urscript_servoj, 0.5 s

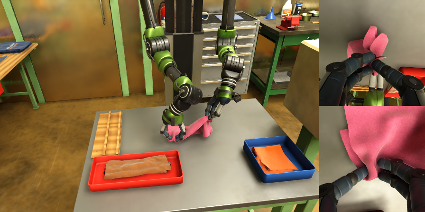R joints -24 25 57 -36 -98 -66, 561 -74 866, 0 2 -100, 0 100 2, 14, tips 0 -15 142, 12 17 144, -12 17 145. L joints -7 -2 104 13 -57 -160, 525 87 960, 5 -44 -90, 99 10 0, 0, tips 0 8 145, 12 -4 147, -12 -4 146. Torso joints 762. Base. Camera 1372 -87 1560, -84 -5 -54, -3 100 -4
servoj([-0.4191, 0.4331, 0.9874, -0.6206, -1.7076, -1.1439]) # right
rq_move(226) # right
set_thumb([0.000, -0.015, 0.142]) # right
set_index([0.012, 0.017, 0.144]) # right
set_middle([-0.012, 0.017, 0.145]) # right
servoj([-0.1209, -0.0424, 1.8213, 0.2244, -0.9910, -2.7978]) # left
rq_move(255) # left
set_thumb([0.000, 0.008, 0.145]) # left
set_index([0.012, -0.004, 0.147]) # left
set_middle([-0.012, -0.004, 0.146]) # left
set_torso([0.762])
set_base([0.000, 0.000, 0.0000])

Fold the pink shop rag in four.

servoj([-0.4189, 0.4344, 0.9840, -0.6209, -1.7063, -1.1430]) # right
rq_move(165) # right
set_thumb([0.000, -0.031, 0.145]) # right
set_index([0.012, 0.030, 0.147]) # right
set_middle([-0.012, 0.030, 0.147]) # right
servoj([-0.1204, -0.0417, 1.8204, 0.2250, -0.9908, -2.7980]) # left
set_thumb([0.000, -0.014, 0.133]) # left
set_index([0.012, 0.014, 0.137]) # left
set_middle([-0.012, 0.014, 0.137]) # left
